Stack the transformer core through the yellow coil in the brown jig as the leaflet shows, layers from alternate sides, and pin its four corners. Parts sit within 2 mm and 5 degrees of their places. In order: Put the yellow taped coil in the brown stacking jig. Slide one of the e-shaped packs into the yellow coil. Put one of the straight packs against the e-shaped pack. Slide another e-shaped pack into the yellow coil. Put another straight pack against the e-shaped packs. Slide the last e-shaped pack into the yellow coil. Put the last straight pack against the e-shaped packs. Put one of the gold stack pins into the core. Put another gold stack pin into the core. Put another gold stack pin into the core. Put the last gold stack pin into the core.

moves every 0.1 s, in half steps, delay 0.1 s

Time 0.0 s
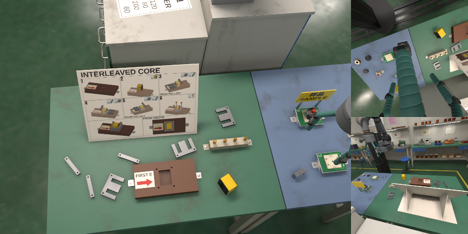C564 R628743353500600499414500449128e639646299

hold
B502500498
B507500494
B514500489
B521500483
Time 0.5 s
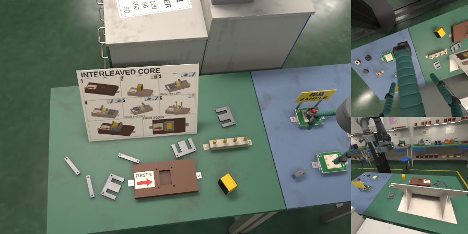C564 R628742354500600499413499450128e638646300

B529501477
B536501472
B541502467
B547504463
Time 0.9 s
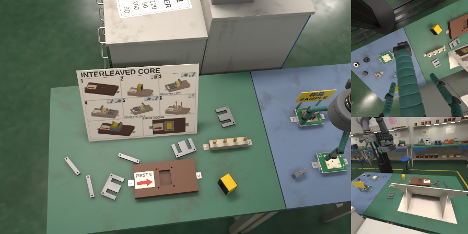C564 R622742357499600499410499456128e630646302

B553505459
B558507455
B561510451
B565513449
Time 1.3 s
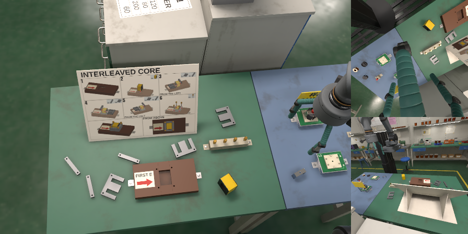C564 R612743361499600499405499468128e614646305

B567516447
B568520446
B568522445
B568525445
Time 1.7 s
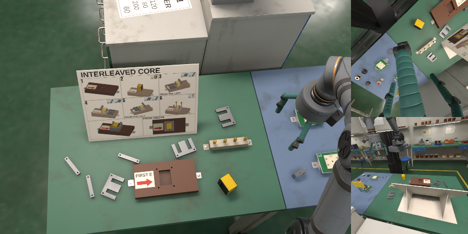C564 R601743362499600499401499484128e594646308

B566528446
B563530447
B560531448
B555531451
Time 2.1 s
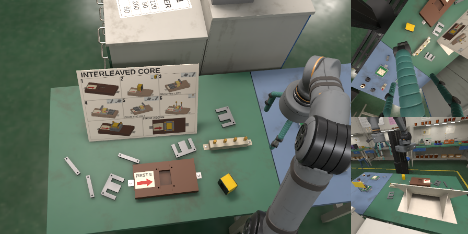C564 R589743362499600500400499500128e574646310

B550531454
B545531457
B540529460
B534526465
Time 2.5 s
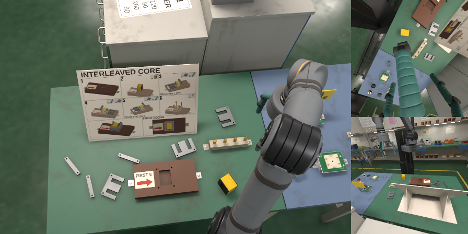C564 R581743359499600500401499514128e558646310

B529524470
B523521475
B518516480
B512511486
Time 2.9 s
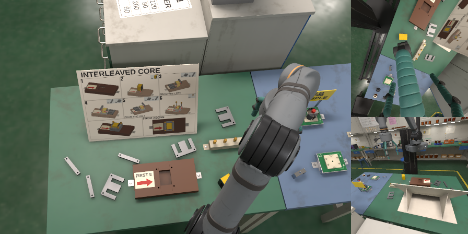C564 R576743355499600500403500522128e548646309

B507507492
hold
hold
R500500500500496500464
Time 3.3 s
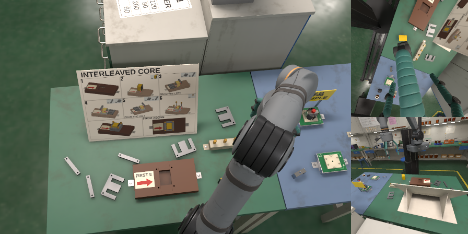C564 R575743355500600500403500524128e546646309

R500498498498490498500
R498496496496480496500
R496496494496472496500
R495496492496466496500
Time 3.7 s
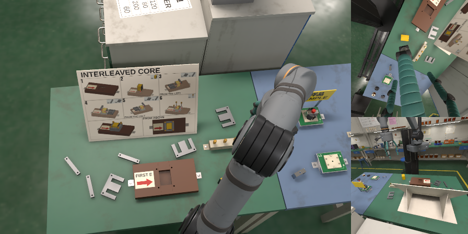C564 R575742354501600498401502514109e545646309

R495496492494464496500
R495494492494464494500
R496494494494464494500
R496494494494464494500
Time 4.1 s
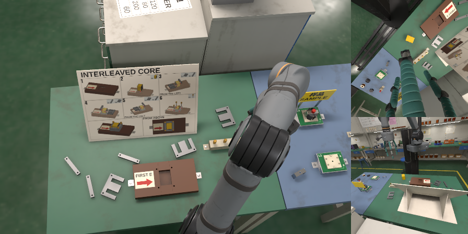C564 R574741353506600495401505486092e543646308

R495494492494464494500
R495496492494462494500
R495496492494462494500
R497494492494464494500
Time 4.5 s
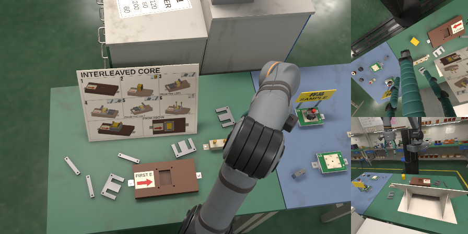C564 R573740351511599493409507459092e540645307

R497494492494464496500
R496494494494464496500
R496494494494464494500
R495494492494464494500
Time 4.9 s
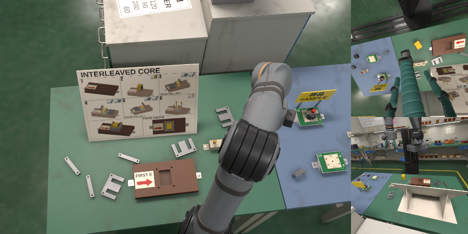C564 R572738350517598492424508435092e538644306

R496494494494464494500
R496494494494462494500
R496496494494462494500
R497494492496464494500
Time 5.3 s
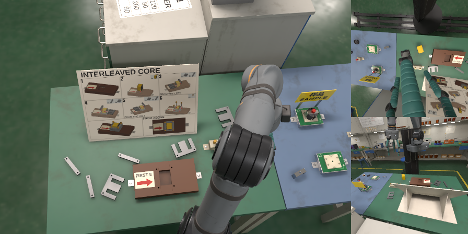C564 R571737348523597493446507416092e535642303

R497494492496464496500
R495494492494464496500
R496494494494464494500
R496494496494464494500
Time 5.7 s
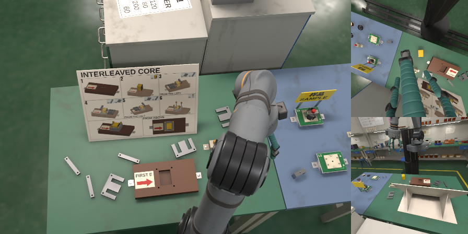C564 R571736347528596496471505404092e532641299

R494494494494464494500
R496494494494464494500
R495494492494462494500
R495496492494462494500
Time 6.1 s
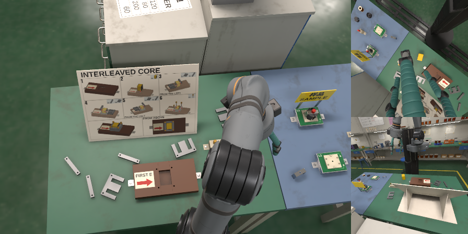C564 R570735346532595501499501400092e530640295

R496494494494464494500
R496494494494464496500
R496496494494464496500
R496494494494464494500
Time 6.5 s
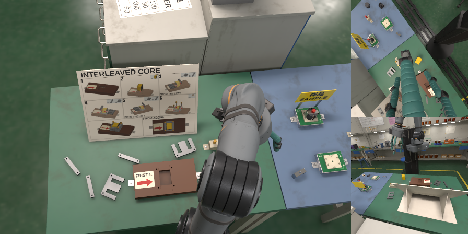C564 R568734344534594506527496404092e528639289

R496494494494464494500
R496494494494464494500
R496494494494464494500
R496494494494464494500
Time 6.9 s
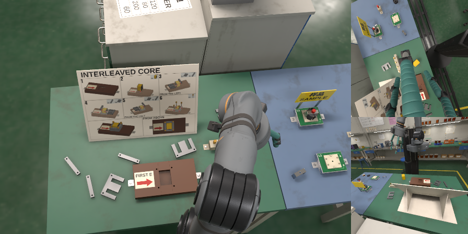C564 R567732343536593511552490415092e526638284

R496496494494464496500
R494494494494464496500
R496494494494464494500
R496496494494466494500
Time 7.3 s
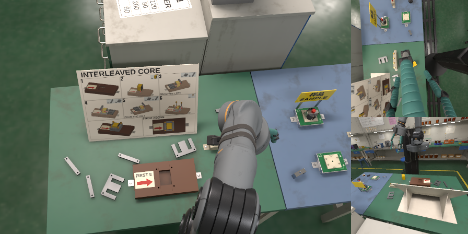C564 R566731342535592517573485433092e525638278

R496496496496470496500
R496496496496478498500e491502487
R498498498498486498500
hold
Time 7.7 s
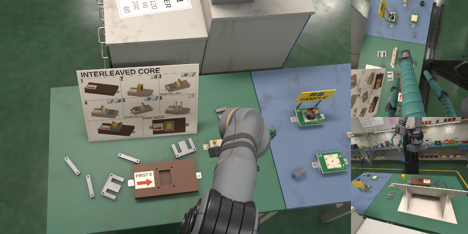C564 R566730341534592521584481450092e524639274

hold
hold
R500502500
R500508498e498508502
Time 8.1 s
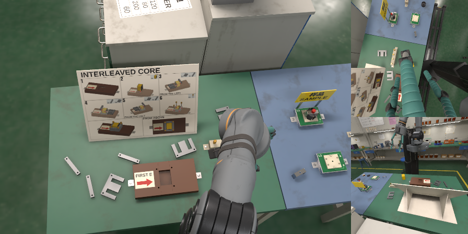C564 R565730341534592522585480451092e524639273

R500518498e498518500
R500526500e500528500
R500534502e500536500
R500542500e500542502
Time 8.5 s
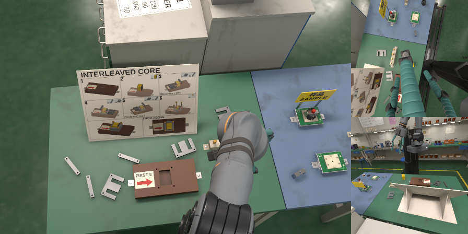C564 R565735341534592522585480451092e524642273

R500550500e500542504
R500552500e502540506
R500546500e500540502
R500540500e500542500
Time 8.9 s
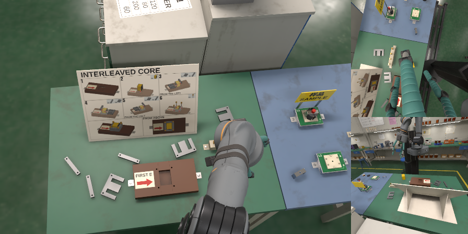C564 R565746341534592522585480451092e524651274

R500538500e500542500
R500540500e500540500
R500540500e500540500
R500542500e500540500
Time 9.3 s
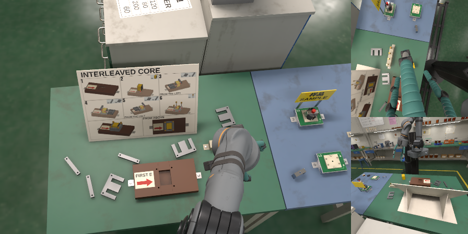C564 R565754341534592522585480451092e524660274

R500540500e500540500
R500538500e500540500
R500538500e500540500
R500536500e500540500
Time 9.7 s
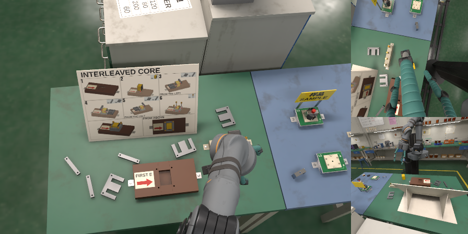C564 R565763341534592522585480451092e524668274

R500540500e500540500
R500540500e500540500
R500542500e500540502
R500538500e500540500
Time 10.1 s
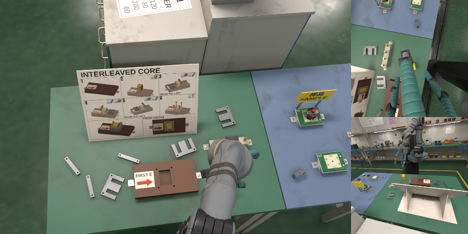C564 R565772341534592522585480451092e524677274

R500538500e500540500
R500540500e500540500
R500540500e500540500
R500540500e500540500
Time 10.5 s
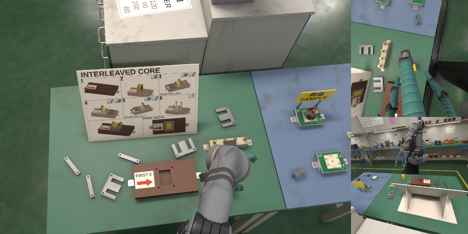C564 R565780341534592522585480451092e524686274

R500538500e500540500
R500540500e500540500
R500538500e500540500
R500538500e500540498
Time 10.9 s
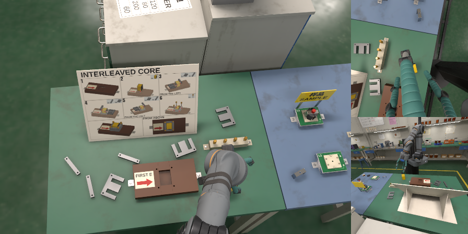C564 R565789341534592522585480451092e524694274

R500532500e500542496
R500524500e500536494
R500514498e500522498
hold
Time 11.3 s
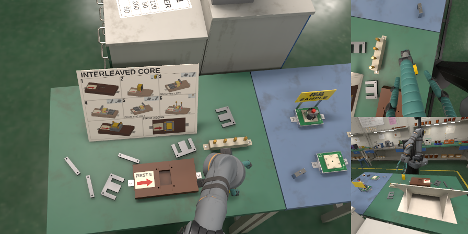C564 R565795341534592522585480451092e524703273

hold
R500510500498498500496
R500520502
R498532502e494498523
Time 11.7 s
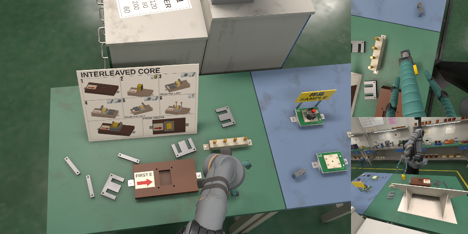C564 R565796341534592521585480452089e524703274

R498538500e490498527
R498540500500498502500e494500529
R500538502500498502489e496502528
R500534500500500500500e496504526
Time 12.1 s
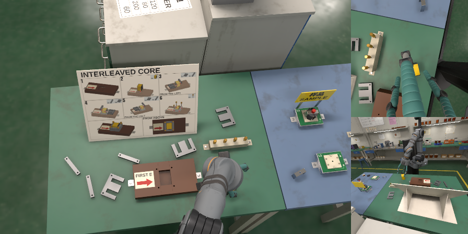C564 R565804341532592521586481452087e523703279

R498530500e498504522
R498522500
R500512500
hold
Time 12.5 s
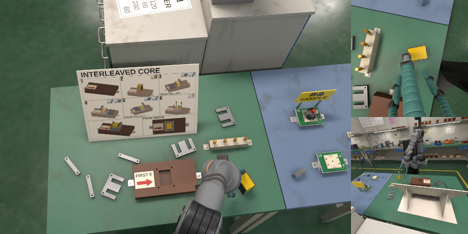C564 R565810341533592521586480452077e523704284

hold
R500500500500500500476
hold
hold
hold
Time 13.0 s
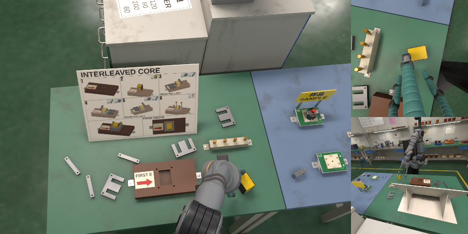C564 R565810341533592521586481452072e523704284

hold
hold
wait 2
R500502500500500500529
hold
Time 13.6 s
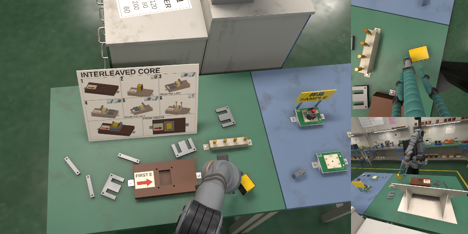C564 R565810341533592521586481452053e523704284

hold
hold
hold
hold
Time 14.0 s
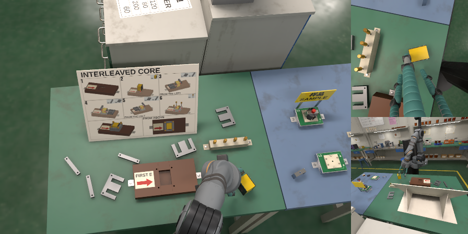C564 R565811341533592521586481452072e523704284

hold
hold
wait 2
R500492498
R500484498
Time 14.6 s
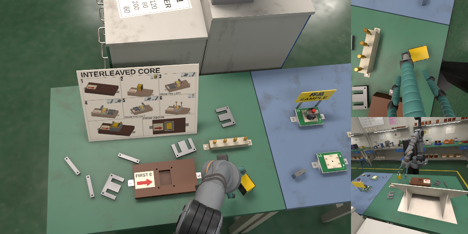C564 R565811341533592521586481452082e523704284

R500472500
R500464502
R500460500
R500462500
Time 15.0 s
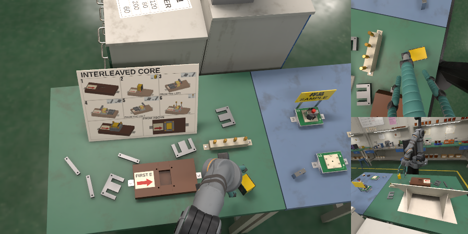C564 R565805341533592521586481452082e521703281

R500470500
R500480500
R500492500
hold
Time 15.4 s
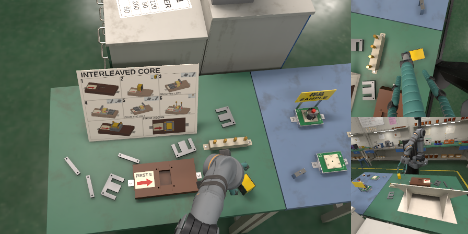C564 R565798341533592521586480452082e520703277

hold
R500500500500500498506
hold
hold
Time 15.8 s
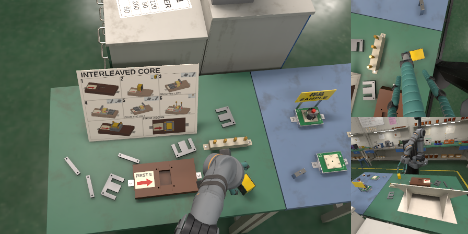C564 R565798341533592521586480452083e520703277

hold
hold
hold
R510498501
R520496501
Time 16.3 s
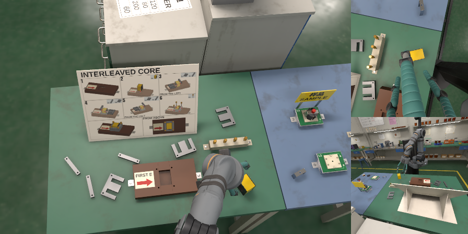C564 R565798341534592521586480452088e520703277

R538496501
R550496500
R556498500
R554500500
